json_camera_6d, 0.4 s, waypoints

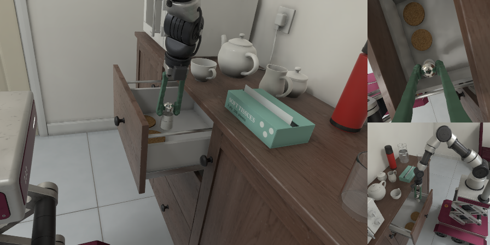R -47 -38 797, -18 74 65, 95 -4 31, 35. Camera 1117, 12 -86 -50
{"arm": {"position": [-0.047, -0.038, 0.797], "rotation": [-0.253, -0.675, 0.693, 0.950, -0.039, 0.309], "gripper": 0.035}}

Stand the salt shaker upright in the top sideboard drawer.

{"arm": {"position": [-0.056, 0.025, 0.833], "rotation": [-0.254, -0.676, 0.691, 0.951, -0.045, 0.305], "gripper": 0.000}}
